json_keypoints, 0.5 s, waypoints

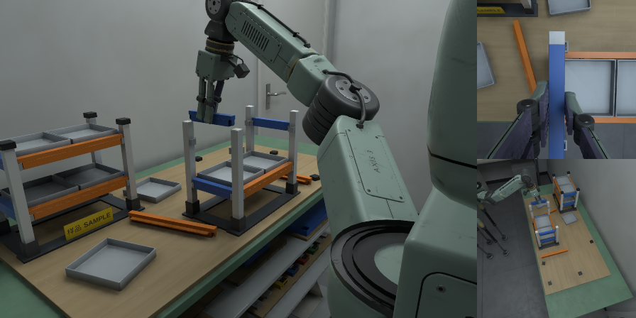R 760 -365 306, 25 0 -97, -1 -100 0, 15. Base. Camera 203 256 461, 57 -76 -31, -80 -60 -1
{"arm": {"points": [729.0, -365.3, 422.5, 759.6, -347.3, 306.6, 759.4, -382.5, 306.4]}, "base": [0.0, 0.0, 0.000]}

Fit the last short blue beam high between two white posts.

{"arm": {"points": [729.3, -364.7, 407.6, 759.9, -350.6, 291.6, 759.8, -378.0, 291.5]}}
